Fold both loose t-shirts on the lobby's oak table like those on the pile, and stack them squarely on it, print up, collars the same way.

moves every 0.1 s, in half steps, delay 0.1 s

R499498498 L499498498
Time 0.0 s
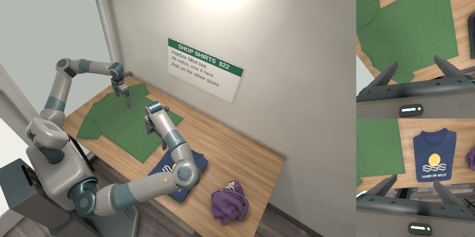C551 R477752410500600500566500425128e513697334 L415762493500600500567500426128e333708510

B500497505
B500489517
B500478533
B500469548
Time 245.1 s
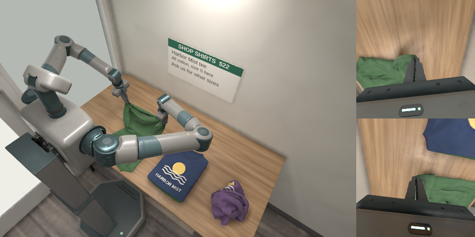C551 R487786468500599517446514417004e533710386 L414786515515599507554486583004e331683532

hold
hold
hold
hold
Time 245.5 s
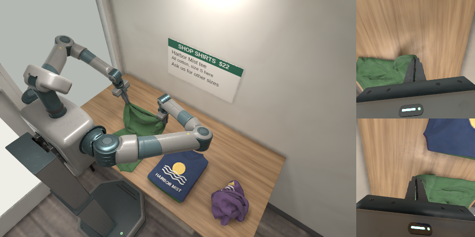C551 R487787469500599516446514417004e533710386 L415787516514599507554486583004e331683532

hold
hold
hold
R508500510 L508500510502500499500
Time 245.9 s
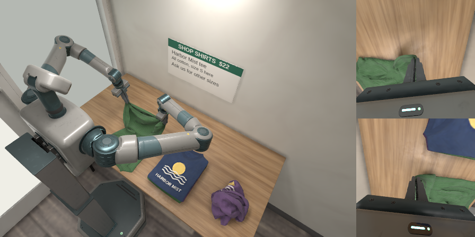C551 R487786468500599517446514417004e533710386 L415786515514599507554486583004e331683532

R517504523502500499500 L517504523503500497500
R534510545505500496500 L534510545505500496500
R550516565509500495500 L549516567506502493500
R563522583510500492500 L564522585510502492500e545520500
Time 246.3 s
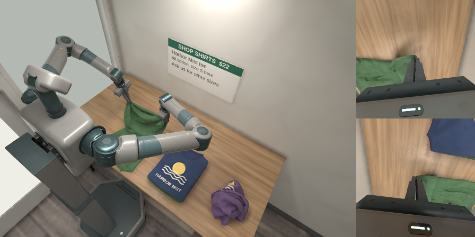C551 R490787473501598518446515417004e532711387 L418787520516598509554484583004e332684532

R569526594512502491500 L573526598512502491500
R573528597514502491500 L574528600512500493500
R570532595514502491500 L572532599512500493500
R569538592512502491500 L568536594512500491500
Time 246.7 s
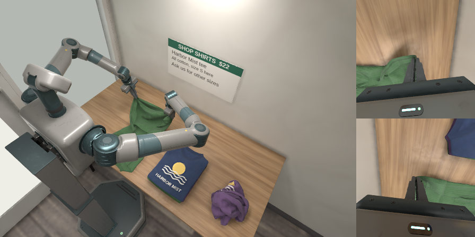C551 R501792488505597523446522419004e530712393 L429792535519597513554478581004e339687532

R565544589512500491500 L564544591512500491500
R563554587511500494500 L562552590512500491500e565550491
R560562586511500494500 L562562590511502494500
R560570584511502494500 L560568586511502494500
